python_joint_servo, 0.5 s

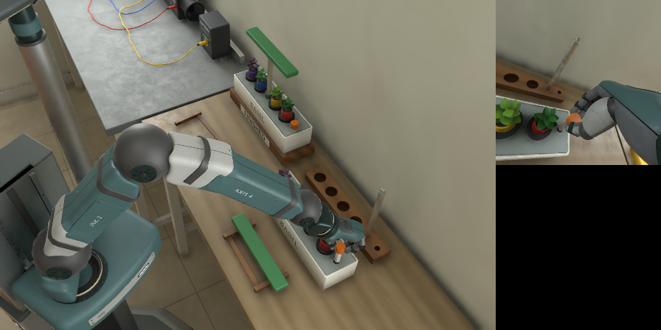R joints -42 32 100 11 8, 504 426 144, -5 7 -100, 82 58 0, 17, tips 15 28 125, 21 60 125, 4 61 125. Torso joints 666. Base. Camera 661 -203 1154, -37 54 -76, 82 57 0
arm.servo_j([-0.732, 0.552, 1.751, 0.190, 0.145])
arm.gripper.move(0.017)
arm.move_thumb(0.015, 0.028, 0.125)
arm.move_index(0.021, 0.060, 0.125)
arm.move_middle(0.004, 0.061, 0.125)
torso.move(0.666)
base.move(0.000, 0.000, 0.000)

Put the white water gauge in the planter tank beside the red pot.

arm.servo_j([-0.732, 0.627, 1.766, 0.099, 0.145])
arm.gripper.move(0.002)
arm.move_thumb(0.016, 0.036, 0.123)
arm.move_index(0.021, 0.056, 0.124)
arm.move_middle(0.004, 0.057, 0.124)
